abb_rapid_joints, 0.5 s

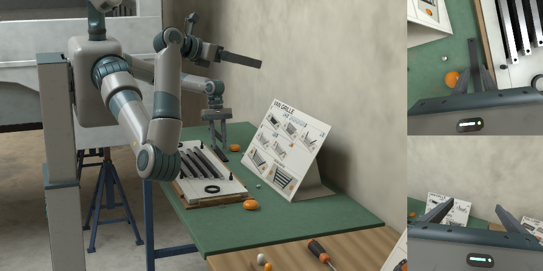R joints 11 65 57 142 -95 91 25, 435 -464 514, 95 15 -29, 17 -98 5, 128. L joints 61 41 -76 104 -101 74 -35, 567 138 23, -2 -32 -95, -100 7 0, 34. Torso joints 815. Base. Camera -173 -1973 816, 29 90 -32, 95 -30 -1
T_ROB_R: MoveAbsJ [11.4,65.3,57.0,141.7,-95.1,90.6,24.5], vmax, fine, tool0;
T_ROB_R: g_MoveTo 128.0;
T_ROB_L: MoveAbsJ [61.5,41.5,-75.9,104.1,-101.0,74.0,-35.5], vmax, fine, tool0;
T_ROB_L: g_MoveTo 33.9;
Set_torso [815.0];
Set_base [0.0,0.0,0.0];

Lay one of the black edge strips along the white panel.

T_ROB_L: MoveAbsJ [60.1,41.0,-76.5,102.8,-102.3,72.7,-36.4], vmax, fine, tool0;
Set_base [0.0,-0.1,0.0];
